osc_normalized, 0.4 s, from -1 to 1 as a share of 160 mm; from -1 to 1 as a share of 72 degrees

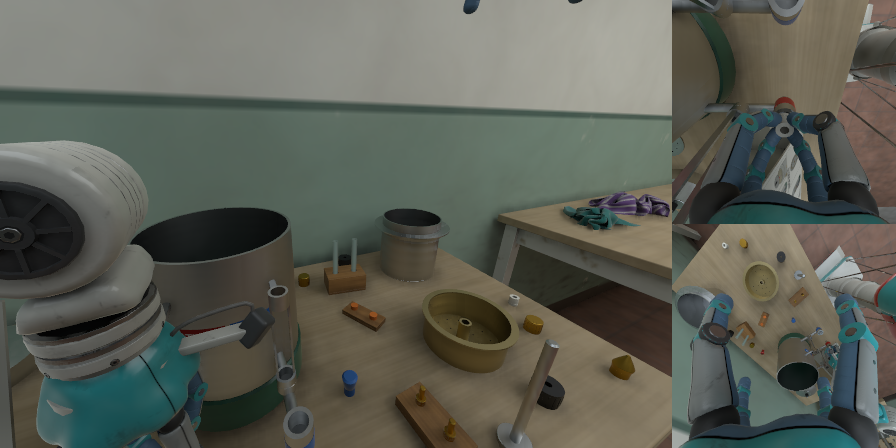R 314 -366 535, 0 0 -100, 0 100 0, 126, tips 0 -73 123, 72 0 123, 0 72 123, -72 0 123. L 334 12 145, -1 -1 -100, -79 -61 1, 12, tips 0 13 122, 12 0 123, 0 -12 123, -13 0 122. Base. Camera 156 -47 398, 80 -48 -35, -51 -86 0

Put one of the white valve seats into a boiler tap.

[0.000, 0.000, 0.000, 0.000, 0.000, 0.000, -1.00, 0.000, 0.000, 0.000, 0.000, 0.000, 0.000, 0.000, 0.000, 0.000, 0.000, 0.000, 0.000, 0.001, -0.002, -0.038, 0.000, 0.000, 0.000, 1.00, 0.000, 0.000, 0.000, 0.000, 0.000, 0.000, 0.000, 0.000, 0.000, 0.000, 0.000, 0.000, 0.000, 0.000, 0.000]
